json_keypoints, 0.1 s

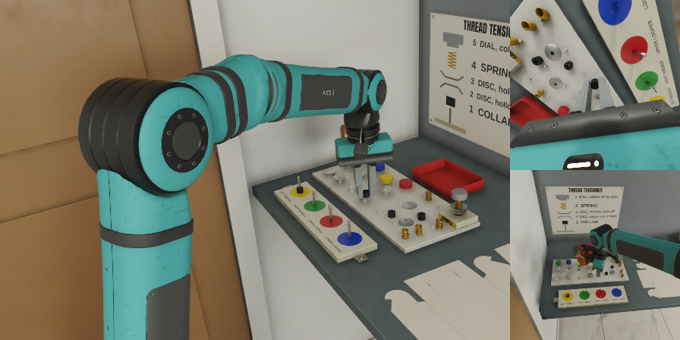R 633 399 63, 0 0 -100, -94 33 0, 14. Camera 163 -444 600, 24 87 -43, 94 -32 -14
{"arm": {"points": [632.1, 400.0, 183.4, 648.7, 393.9, 63.5, 616.4, 405.1, 63.4]}}

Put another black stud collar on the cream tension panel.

{"arm": {"points": [581.9, 443.2, 203.1, 595.9, 437.9, 83.2, 568.2, 447.6, 83.1]}}
